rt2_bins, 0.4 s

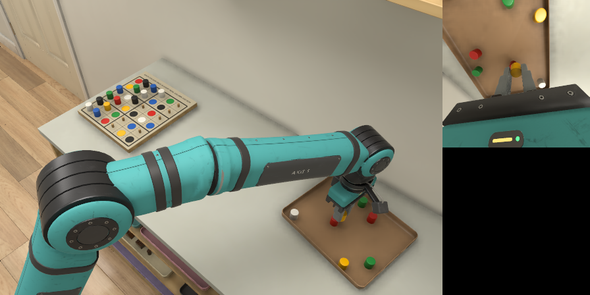R 870 -48 80, 0 -1 -100, -98 -18 0, 21. Camera 364 -394 886, 31 61 -73, 89 -45 0

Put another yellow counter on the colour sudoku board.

0 98 197 128 127 130 123 227
